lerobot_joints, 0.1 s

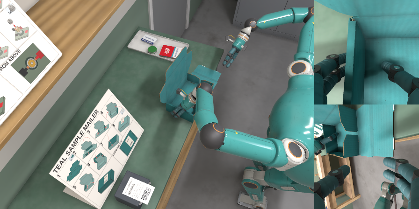R joints 95 119 -65 122 -29 46 -71, 456 -252 88, 27 73 -63, -8 -64 -77, 54, tips 0 -36 146, 12 35 147, -12 35 146. L joints 146 56 -108 108 -101 67 -15, 600 95 25, 50 7 -86, -13 -98 -16, 49, tips 0 33 145, 12 -33 147, -12 -33 147. Torso joints 302. Base. Camera 338 827 1199, 26 -51 -82, -91 -41 -4
{"right_j1.pos": 95.1, "right_j2.pos": 118.7, "right_j3.pos": -65.1, "right_j4.pos": 122.2, "right_j5.pos": -29.0, "right_j6.pos": 45.8, "right_j7.pos": -71.1, "right_grip.pos": 43, "right_thumb_x.pos": 0.0, "right_thumb_y.pos": -36.1, "right_thumb_z.pos": 145.6, "right_index_x.pos": 11.5, "right_index_y.pos": 35.1, "right_index_z.pos": 146.8, "right_middle_x.pos": -11.5, "right_middle_y.pos": 35.4, "right_middle_z.pos": 146.4, "left_j1.pos": 145.7, "left_j2.pos": 55.7, "left_j3.pos": -107.8, "left_j4.pos": 107.6, "left_j5.pos": -101.1, "left_j6.pos": 67.3, "left_j7.pos": -14.6, "left_grip.pos": 39, "left_thumb_x.pos": 0.0, "left_thumb_y.pos": 33.1, "left_thumb_z.pos": 145.0, "left_index_x.pos": 11.5, "left_index_y.pos": -32.7, "left_index_z.pos": 146.5, "left_middle_x.pos": -11.5, "left_middle_y.pos": -32.5, "left_middle_z.pos": 146.9, "t1.pos": 302.3, "forward.pos": 0.0, "left.pos": 0.0, "turn_left.pos": 0.0}

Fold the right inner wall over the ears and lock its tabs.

{"right_j1.pos": 93.9, "right_j2.pos": 116.9, "right_j3.pos": -66.0, "right_j4.pos": 121.4, "right_j5.pos": -29.8, "right_j6.pos": 44.5, "right_j7.pos": -72.2, "right_grip.pos": 44, "right_thumb_x.pos": 0.0, "right_thumb_y.pos": -36.4, "right_thumb_z.pos": 145.7, "right_index_x.pos": 11.5, "right_index_y.pos": 36.0, "right_index_z.pos": 146.9, "right_middle_x.pos": -11.5, "right_middle_y.pos": 35.9, "right_middle_z.pos": 147.0, "left_j1.pos": 144.9, "left_j2.pos": 54.5, "left_j3.pos": -108.6, "left_j4.pos": 106.9, "left_j5.pos": -101.5, "left_j6.pos": 67.6, "left_j7.pos": -14.6, "left_grip.pos": 46, "left_thumb_x.pos": 0.0, "left_thumb_y.pos": 42.8, "left_thumb_z.pos": 147.3, "left_index_x.pos": 11.5, "left_index_y.pos": -32.7, "left_index_z.pos": 146.4, "left_middle_x.pos": -11.5, "left_middle_y.pos": -32.6, "left_middle_z.pos": 146.8, "t1.pos": 301.9, "forward.pos": -0.1, "left.pos": 0.0, "turn_left.pos": 0.0}
